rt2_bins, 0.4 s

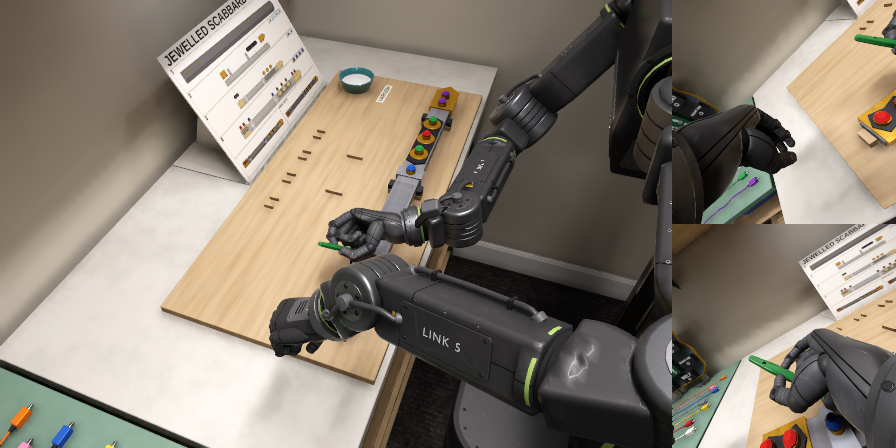R 461 255 118, 48 83 -29, 87 -49 5, 3, tips 15 27 91, 15 48 92, 5 38 53, -8 36 47, -18 35 43. L 434 431 127, 0 0 -100, -100 0 0, 4, tips 13 -31 104, 20 -48 105, 5 -48 105, -8 -34 55, -18 -33 49. Base. Camera 237 763 744, 28 -64 -71, -93 -37 -3

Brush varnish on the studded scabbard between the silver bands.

0 128 128 128 128 128 128 253 128 128 128 128 128 128 128 128 128 128 128 128 128 128 128 128 128 128 128 128 128 243 128 128 128 128 128 128 128 128 128 128 128 128 128 128 128 128 128 128
